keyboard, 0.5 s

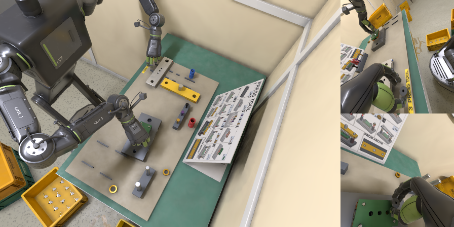R -67 885 331, 1 100 0, 65 -1 -76, 17, tips 15 30 123, 24 63 125, 6 62 125, -10 43 56, -22 42 51. L -48 928 820, 0 100 0, 13 0 99, 36, tips 15 -21 125, 24 -72 126, 6 -72 125, -10 -40 66, -21 -39 60. Base. Camera 972, 6 88 46, 100 -7 0

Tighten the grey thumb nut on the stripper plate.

R> e5 x1 thumb -3 -16 5 index 1 9 3 middle 0 9 3
